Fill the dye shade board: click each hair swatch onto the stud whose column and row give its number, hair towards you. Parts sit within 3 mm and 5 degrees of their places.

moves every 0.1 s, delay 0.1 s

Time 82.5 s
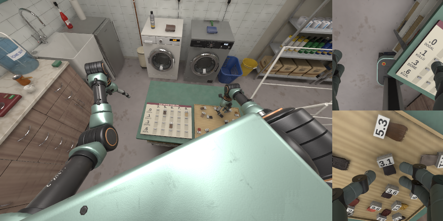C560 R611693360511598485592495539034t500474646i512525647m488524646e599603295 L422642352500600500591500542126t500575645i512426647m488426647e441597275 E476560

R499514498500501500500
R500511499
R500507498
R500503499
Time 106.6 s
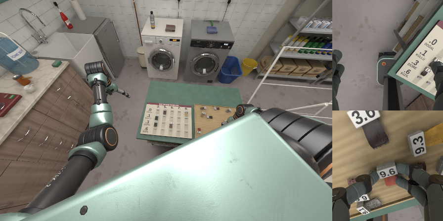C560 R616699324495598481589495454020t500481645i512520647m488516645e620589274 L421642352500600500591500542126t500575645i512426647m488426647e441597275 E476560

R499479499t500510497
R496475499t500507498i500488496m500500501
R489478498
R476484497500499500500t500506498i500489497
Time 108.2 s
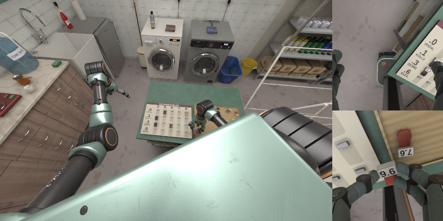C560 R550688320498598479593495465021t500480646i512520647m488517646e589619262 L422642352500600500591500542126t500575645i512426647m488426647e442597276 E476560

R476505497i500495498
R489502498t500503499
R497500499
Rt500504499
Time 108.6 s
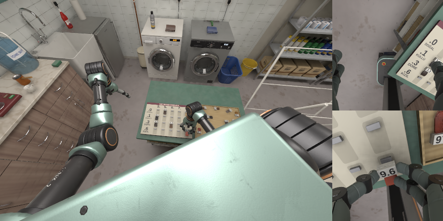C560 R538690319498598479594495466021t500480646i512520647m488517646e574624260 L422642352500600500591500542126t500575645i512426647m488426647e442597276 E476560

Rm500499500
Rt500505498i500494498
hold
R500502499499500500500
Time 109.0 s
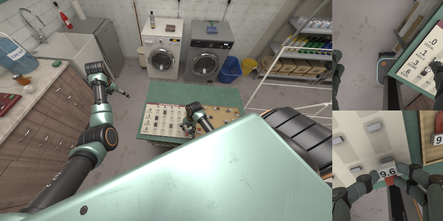C560 R538690319498598479594495466020t500480645i512520647m488516646e574624260 L422642352500600500591500542126t500575645i512426647m488426647e442597276 E476560

R500507499496500500500
R500510500496501500500i500493498m500499499
R500510500t500505499i500492498
R500508499
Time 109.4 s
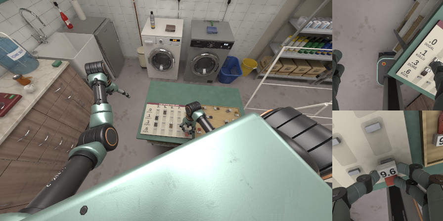C560 R538693319498597475594493466020t500481645i512520647m488516646e573625262 L422642352500600500591500542126t500575645i512426647m488426647e442597276 E476560

R500507498m500499500
R500505498
Ri500493498
Ri500494498m500501500
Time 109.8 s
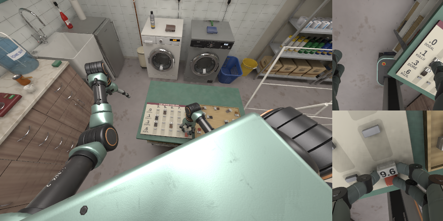C560 R538696319498597475594493466019t500480646i512520647m488514645e572625262 L422642352500600500591500542126t500575645i512426647m488426647e442597276 E476560

Rt500504499
Rt500503499i500495499
Rt500502499i500497499
R500499499t500501500i500499500m500499500
R500498499t500499500i500501500m500501500
Rt500497500i500503500m500502500
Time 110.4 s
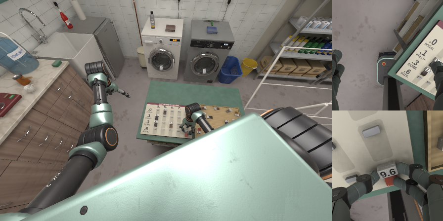C560 R538696319498597475594493466021t500480646i512520647m488515645e572625262 L422642352500600500591500542126t500575645i512426647m488426647e442597276 E476560

R500496499t500496500i500504500m500504500
R500492499t500494500i500505500m500507501
R501489498t500496500i500503500m500507501
R503488498499500499500m500506501
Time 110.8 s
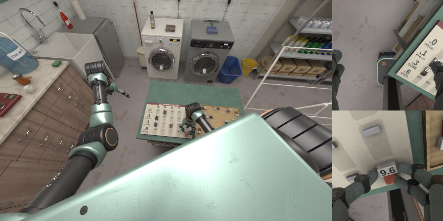C560 R538695319498597475594493466028t500476646i512524647m488518645e573625262 L422642352500600500591500542126t500575645i512426647m488426647e442597275 E476560

R507490497499500498500
R512494497500500497500
R514499496500500497500
R511502496
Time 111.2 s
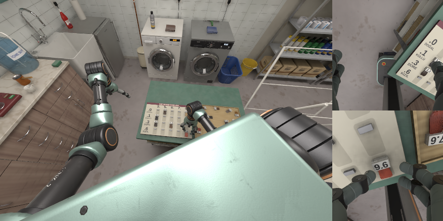C560 R542691318501597475593490466034t500474646i512525647m488524646e576624262 L422642352500600500591500542126t500575645i512426647m488426647e442597275 E476560

R507506497500500499500
R502509498500499499500
R498510499m500501500
R499513498
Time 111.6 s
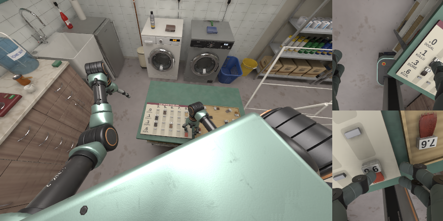C560 R544693319502597475594490467032t500476645i512525647m488524646e577624262 L422642352500600500591500542126t500575645i512426647m488426647e442597276 E476560

R501512498
R504511497t500493503
Rt500491504
Rt500489505
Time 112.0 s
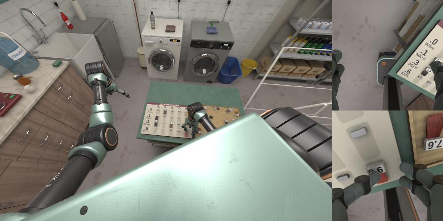C560 R543694320501597476594491467028t500480642i512525647m488525646e577624263 L422643352500600500591500542126t500575645i512426647m488426647e442597277 E476560

Rt500488505
R505506497t500487506
R504500497t500486506
R506494497t500486505
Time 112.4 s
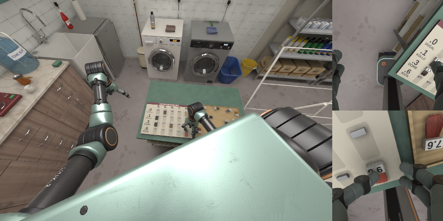C560 R543694319501597476594491467029t500479643i512525647m488525646e577624263 L422643352500600500591500542126t500575645i512426647m488426647e442597277 E476560

R508490498499497499500t500487504
R518487500500491500500
R533488502501483500500t500504498
R550491504502475501500t500508497
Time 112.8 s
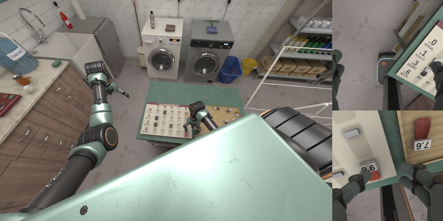C560 R549689318504597475596490474043t500465649i512525647m488525646e585621262 L422642352500600500591500542126t500575645i512426647m488426647e442597275 E476560

R563493505502469501500t500508497
R569494506501466501500
R569496507501465501500
R570497507500465500500t500501500
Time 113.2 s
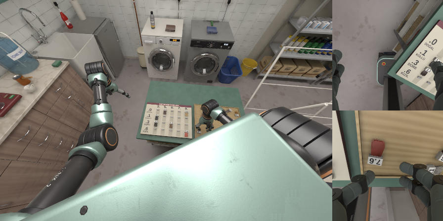C560 R571687321511597480599491512035t500473646i512525647m488525646e603610266 L422642352500600500591500542126t500575645i512426647m488426647e442597276 E476560

R570499507499465499500
R567500507499466499500
R568501506498465498500
R567503506497466498500
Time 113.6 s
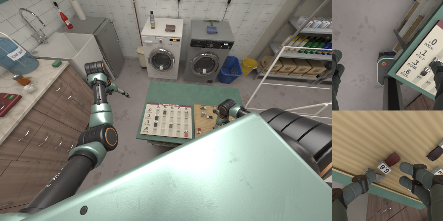C560 R604687325521597488577491563034t500474646i512525647m488525646e623585274 L422642352500600500591500542126t500575645i512426647m488426647e441597276 E476560

R563505506497468498500
R550505504498475498500
R535504502498482498500
R519503500499490498500
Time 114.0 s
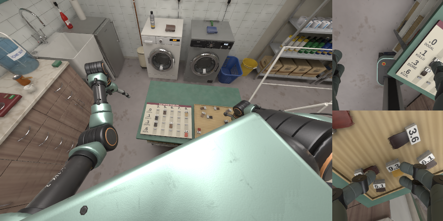C560 R625690328527596493548493587034t500474646i512525647m488525646e625578276 L421642352500600500591500542126t500575645i512426647m488426647e441597275 E476560

R506501499500496499500
hold
hold
hold
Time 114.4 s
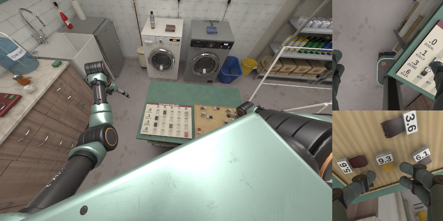C560 R631691329529596495540493591034t500474646i512525647m488525646e625579276 L421642352500600500591500542126t500575645i512426647m488426647e441597276 E476560

R500505498
R500512498
R499515498
R499514498
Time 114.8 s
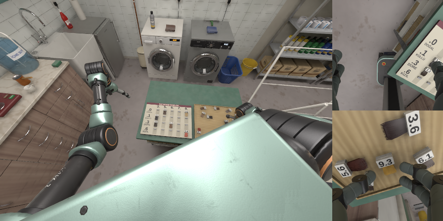C560 R631695329528596495540493591034t500474646i512525647m488525646e623585273 L421642352500600500591500542126t500575645i512426647m488426647e441597275 E476560

R499511498
R499508499
hold
R500500499
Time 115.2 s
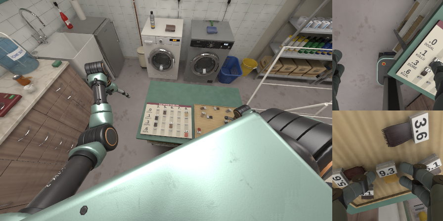C560 R630699329529596495540493591034t500474646i512525647m488525646e620590272 L421642352500600500591500542126t500575645i512426647m488426647e441597276 E476560

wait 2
Rt500505500i500495500m500496501
Ri500494500
Rt500505500i500494500m500495500
Rt500501499i500498499m500498499
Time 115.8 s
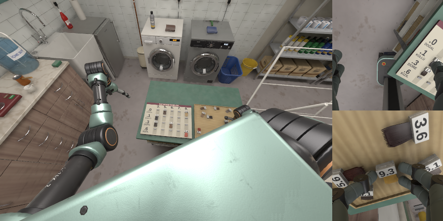C560 R631699329529596495540493591027t500478646i512521647m488522647e620590272 L421642352500600500591500542126t500575645i512426647m488426647e441597276 E476560

Rt500506498i500495498m500494498
Rt500512496i500491497m500491497
R500497499t500517494i500487496m500488496
R500488499i500486496
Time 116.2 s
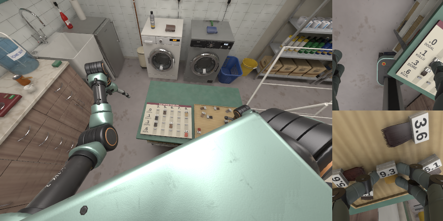C560 R631699329529596495540493591019t500482644i512520647m488515645e620590272 L421642352500600500591500542126t500575645i512426647m488426647e441597276 E476560

R499479499t500512496i500485495m500495499
R495476499500502499500t500507498i500487496m500500501
R488478499500506500500t500505499i500488497m500503502
R473484499500513500500t500503499i500490497m500504501
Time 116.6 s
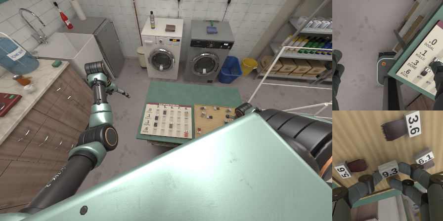C560 R629692329529595494542493591015t500483644i512522647m488509643e625580275 L421642352500600500591500542126t500575645i512426647m488426647e441597276 E476560

R458489499500521500500t500502500i500492498m500505502
R443493500500528500500t500501500i500493498m500505502
R433493501500533500500t500501500i500494498
R428495501499534500500t500501500m500503501
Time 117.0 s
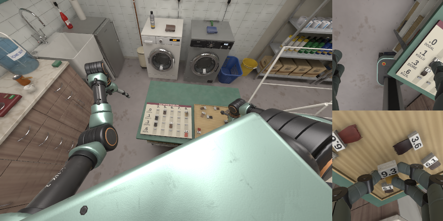C560 R614688329526596487564493577019t500482645i512521647m488514645e622586275 L421642352500600500591500542126t500575645i512426647m488426647e441597275 E476560

R426497502499535500500t500501499i500496498
R425499503500535499500t500501499i500496499m500502500
R426500503500535499500i500497499m500502500
R426502504500534500500t500504499i500495499m500500499
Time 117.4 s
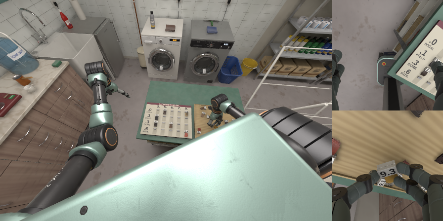C560 R580687330516595475595492531022t500480645i512520647m488517646e599611274 L422642352500600500591500542126t500575645i512426647m488426647e441597275 E476560

R425503505500535500500t500507498i500493498m500497499
R431504506500532500500t500508498i500491498m500495499
R436506506500529500500t500508497m500496499
R452506505500522500500t500507498
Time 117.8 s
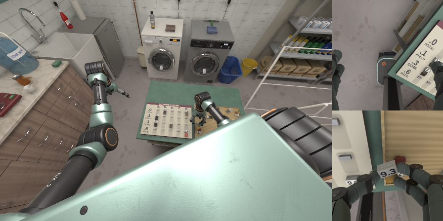C560 R550689332502595470598492484019t500481645i512521647m488514645e577622277 L422642352500600500591500542126t500575645i512426647m488426647e442597275 E476560

R471504502500514500500t500505499i500492498
R487502500t500503499i500492498m500501501
Rt500502499i500493498m500502501
Rt500502499i500494498m500503501
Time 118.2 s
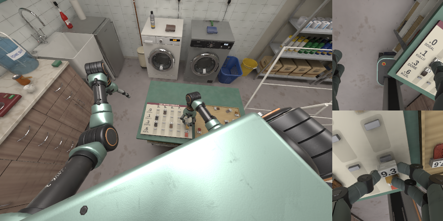C560 R539690333497595469594492467019t500481645i512521647m488513645e571624278 L422642352500600500591500542126t500575645i512426647m488426647e442597275 E476560

Rt500502500i500495499
R500500500500500500500t500502500
R499504500497501499500t500503499i500494498
R499508501494501498500i500495499
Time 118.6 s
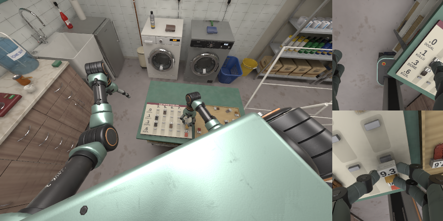C560 R539691333497595469594492467021t500480646i512520647m488516646e570624279 L422642352500600500591500542126t500575645i512426647m488426647e442597275 E476560

R499509500495501498500t500503499m500501500
R500508499i500496499
R500507498i500495498
R500506498
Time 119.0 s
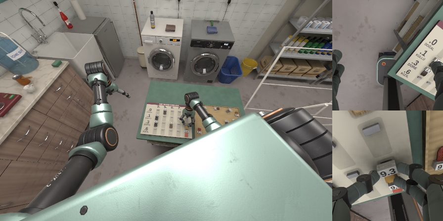C560 R539695333499593464593488467021t500480646i512520647m488516646e567624281 L422643352500600500591500542126t500575645i512426647m488426647e442597275 E476560

R500503499
Rt500504499i500494499m500499500
Rt500505499
Rm500498500
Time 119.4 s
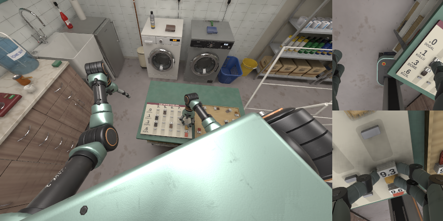C560 R539696334499593464594488467021t500480646i512520647m488516646e567624282 L422642352500600500591500542126t500575645i512426647m488426647e442597276 E476560

Rt500503499i500495499m500499500
R500499499t500501500i500498499m500501500
Rt500499500i500501500m500502500
R500498499t500497500i500502500m500503500
R500497498t500496500i500503500m500504500
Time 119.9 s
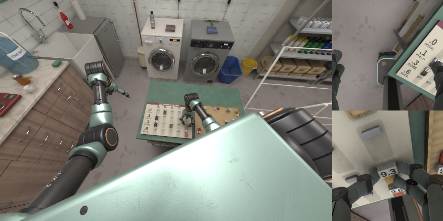C560 R539696334499593464594488467022t500480646i512521647m488516646e567624282 L422642352500600500591500542126t500575645i512426647m488426647e442597275 E476560

R500494498t500495500i500504500m500505500
R500491498t500495500m500506501
R502488499t500497500m500505501
R505488498i500500499
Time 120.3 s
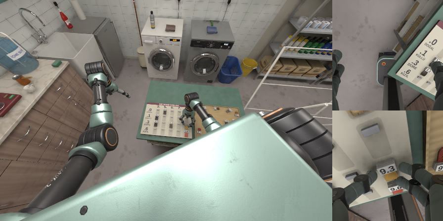C560 R539694333499593464594488467032t500474646i512525647m488522646e568623281 L422642352500600500591500542126t500575645i512426647m488426647e442597275 E476560

R510492497500500499500m500502500
R514496496
R513500497499500499500m500501500
R510503498
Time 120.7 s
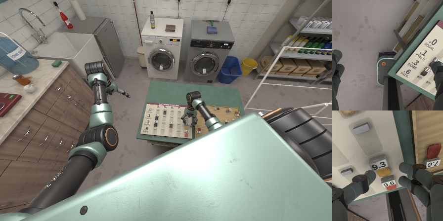C560 R544691333500593464593487467033t500474646i512525646m488524647e573623280 L422642352500600500591500542126t500575645i512426647m488426647e442597275 E476560

R504507498500500499500
R500510498
R499511498t500499500
R500513498
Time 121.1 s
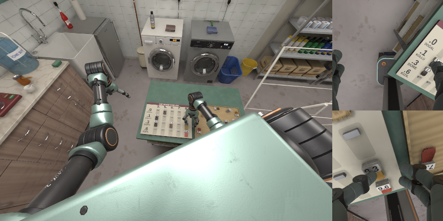C560 R545693333500593464593487467031t500476645i512525646m488524647e573623281 L422642352500600500591500542126t500575645i512426647m488426647e442597276 E476560

Rt500495502
Rt500492503
Rt500490504
Rt500489505
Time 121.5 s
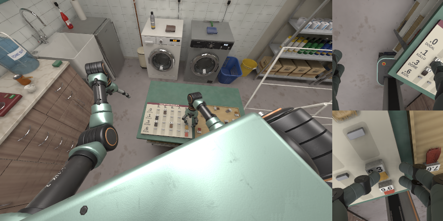C560 R545694334499593464594488467027t500480642i512525646m488524647e572623282 L422643352500600500591500542126t500575645i512426647m488426647e442597277 E476560

Rt500487505
R504503497t500486506
R505497497499500498500t500485506
R506492498499498499500t500486505
